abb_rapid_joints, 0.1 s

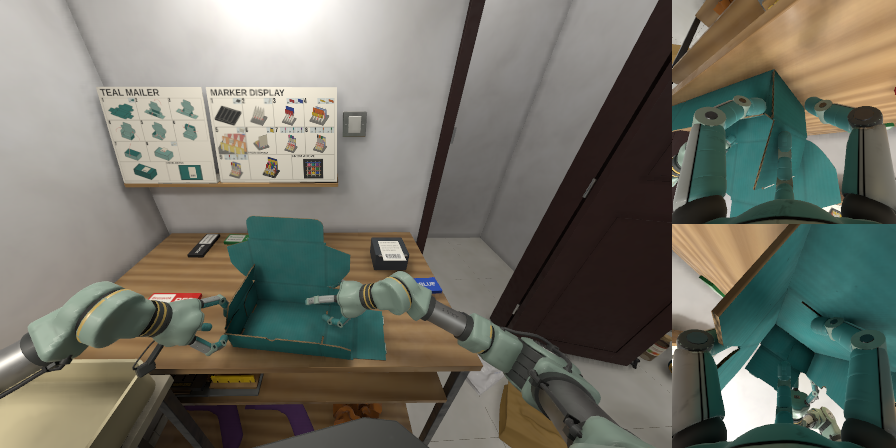R joints 41 40 -49 112 -136 56 61, 545 -67 49, 49 69 -54, -86 47 -19, 69, tips 0 -43 145, 37 21 146, -37 22 146. L joints 60 55 -61 123 -136 81 116, 501 183 81, 42 -40 -82, 30 91 -29, 48, tips 0 35 145, 28 -16 144, -26 -14 143. Torso joints 282. Base. Head -12 30. Camera 110 -18 562, 84 -18 -50, -21 -98 0
T_ROB_R: MoveAbsJ [40.6,40.0,-48.8,111.9,-136.2,56.2,60.7], vmax, fine, tool0;
T_ROB_R: g_MoveTo 69.4;
T_ROB_R: Set_thumb [0.0,-42.9,145.4];
T_ROB_R: Set_index [36.8,21.2,145.9];
T_ROB_R: Set_middle [-36.7,21.7,145.7];
T_ROB_L: MoveAbsJ [60.1,55.5,-61.1,122.7,-136.4,81.0,116.0], vmax, fine, tool0;
T_ROB_L: g_MoveTo 47.9;
T_ROB_L: Set_thumb [0.0,34.9,144.8];
T_ROB_L: Set_index [27.6,-15.8,144.4];
T_ROB_L: Set_middle [-25.8,-13.5,143.4];
Set_torso [281.8];
Set_base [0.0,0.0,0.0];
Set_head [-12.1,30.2];

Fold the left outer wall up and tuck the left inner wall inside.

T_ROB_R: MoveAbsJ [38.7,39.7,-48.8,110.9,-136.2,54.0,59.9], vmax, fine, tool0;
T_ROB_R: g_MoveTo 85.4;
T_ROB_R: Set_thumb [0.0,-39.3,145.4];
T_ROB_R: Set_index [62.9,28.1,143.8];
T_ROB_R: Set_middle [-36.9,21.9,145.7];
T_ROB_L: MoveAbsJ [62.0,53.1,-62.2,118.3,-132.0,79.2,105.9], vmax, fine, tool0;
T_ROB_L: g_MoveTo 77.1;
T_ROB_L: Set_thumb [0.0,44.3,146.3];
T_ROB_L: Set_index [41.6,-23.8,147.4];
T_ROB_L: Set_middle [-42.8,-25.5,147.4];
Set_base [0.1,-0.1,0.0];
